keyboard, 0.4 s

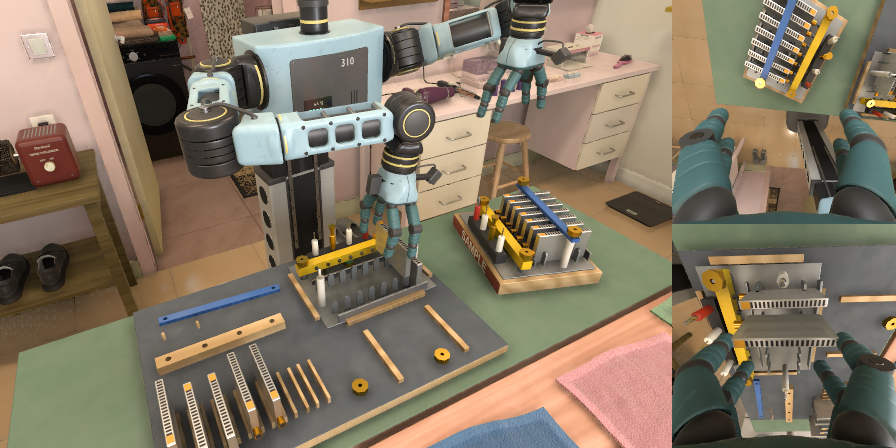R 75 473 663, -14 99 -7, 43 0 -90, 103, tips 19 -59 131, 19 60 131, -19 43 134, -19 -44 135. L 343 315 875, 0 100 0, -85 0 -53, 112, tips 19 66 131, 19 -66 131, -19 -66 131, -19 66 131. Base. Camera 607, -2 56 83, 100 3 0

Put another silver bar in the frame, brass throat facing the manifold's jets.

R> f1 x16 thumb 0 14 1 index 0 -20 0 middle 0 -20 0 ring 0 20 0
